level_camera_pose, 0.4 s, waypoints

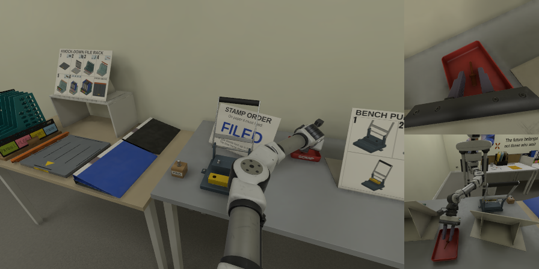R 483 474 698, 40 65 65, 84 1 -53, 30. Camera 515, 0 51 86, 100 0 0
R621619424540565565584501447030

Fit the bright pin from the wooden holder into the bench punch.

R620617424539565565585500448030
